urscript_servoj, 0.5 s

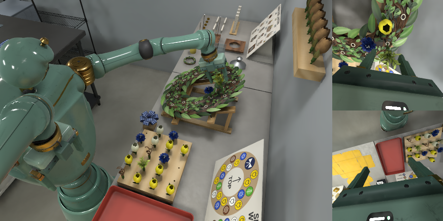R joints 133 42 -79 116 -100 137 -148, 307 -164 432, 0 0 -100, 0 100 0, 110. L joints 90 58 -59 67 107 -105 -52, 606 497 289, 43 0 -90, 90 1 43, 62. Torso joints 357. Base. Camera 662 -338 971, -24 62 -75, 94 35 -1
servoj([2.3205, 0.7333, -1.3766, 2.0236, -1.7376, 2.3921, -2.5883]) # right
rq_move(0) # right
servoj([1.5665, 1.0118, -1.0280, 1.1662, 1.8605, -1.8243, -0.9041]) # left
rq_move(111) # left
set_torso([0.357])
set_base([0.000, 0.000, 0.0000])

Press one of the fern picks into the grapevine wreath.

servoj([1.5457, 0.9966, -1.0261, 1.1427, 1.8365, -1.7897, -0.9301]) # left
rq_move(122) # left
